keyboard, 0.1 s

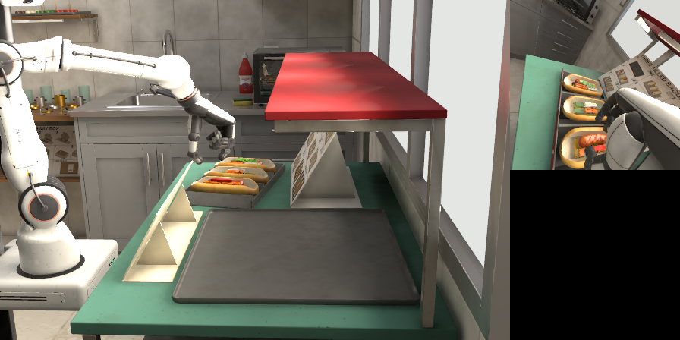R -139 432 1671, -1 100 -5, 75 4 66, 36, tips 20 27 165, 21 107 167, 9 61 105, -14 57 94, -31 55 84. Base. Camera 540, -1 27 96, 100 2 0

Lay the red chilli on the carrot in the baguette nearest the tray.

> a5 r4 w5 e4
